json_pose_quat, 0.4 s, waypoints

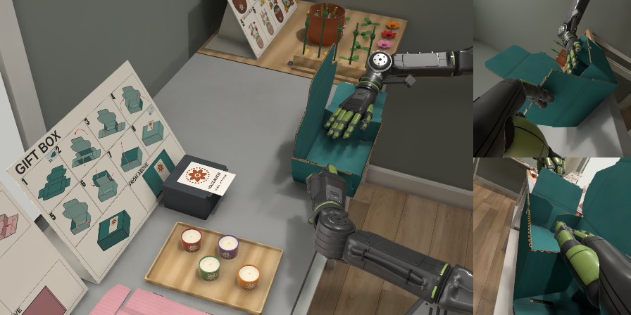R 509 -109 11, -9 44 -89, 30 87 40, 27, tips 51 105 73, 26 141 100, 5 153 102, -17 142 101, -40 122 86. L 522 225 93, 43 -48 -77, 0 85 -53, 88, tips 15 4 125, 24 -100 126, 7 -98 125, -10 -40 65, -22 -39 59. Base. Camera 364 1099 948, 29 -70 -65, -92 -39 1
{"right": {"position": [0.509, -0.109, 0.011], "rotation": [0.076, -0.137, -0.964, -0.217], "gripper": 0.027, "thumb": [0.051, 0.105, 0.073], "index": [0.026, 0.141, 0.100], "middle": [0.005, 0.153, 0.102], "ring": [-0.017, 0.142, 0.101], "little": [-0.040, 0.122, 0.086]}, "left": {"position": [0.522, 0.225, 0.093], "rotation": [0.210, -0.060, 0.938, -0.268], "gripper": 0.088, "thumb": [0.015, 0.004, 0.125], "index": [0.024, -0.100, 0.126], "middle": [0.007, -0.098, 0.125], "ring": [-0.010, -0.040, 0.065], "little": [-0.022, -0.039, 0.059]}, "base": [0.000, 0.000, 0.000]}

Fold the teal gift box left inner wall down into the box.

{"right": {"position": [0.504, -0.111, -0.005], "rotation": [0.105, -0.146, -0.961, -0.212], "gripper": 0.028, "thumb": [0.051, 0.105, 0.075], "index": [0.026, 0.143, 0.097], "middle": [0.004, 0.153, 0.102], "ring": [-0.018, 0.145, 0.097], "little": [-0.042, 0.123, 0.083]}, "left": {"position": [0.541, 0.179, 0.103], "rotation": [0.209, -0.069, 0.934, -0.281], "gripper": 0.055, "thumb": [0.015, -0.020, 0.126], "index": [0.023, -0.087, 0.127], "middle": [0.007, -0.086, 0.125], "ring": [-0.010, -0.040, 0.061], "little": [-0.020, -0.040, 0.055]}}
